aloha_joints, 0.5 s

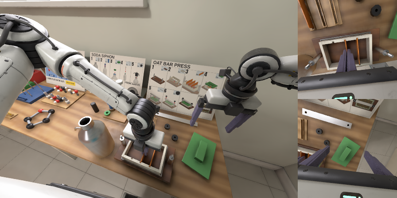R joints 109 44 -103 111 -77 85 -115, 421 -180 146, 0 0 -100, 0 -100 0, 128. L joints 110 20 -119 126 93 -62 92, 303 67 45, 0 0 -100, -15 -99 0, 2. Torso joints 328. Base. Head 12 43. Camera 151 17 503, 72 15 -68, 21 -98 0
[1.912, 0.357, -2.071, 2.207, 1.619, -1.080, 1.609, 0.01, 1.898, 0.770, -1.799, 1.935, -1.352, 1.490, -2.011, 1.00, 0.328, 0.000, 0.000, 0.000, 0.212, 0.750]

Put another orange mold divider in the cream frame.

[1.910, 0.356, -2.072, 2.207, 1.617, -1.079, 1.610, 0.19, 1.898, 0.770, -1.799, 1.935, -1.351, 1.490, -2.011, 1.00, 0.328, 0.000, 0.000, 0.000, 0.212, 0.750]
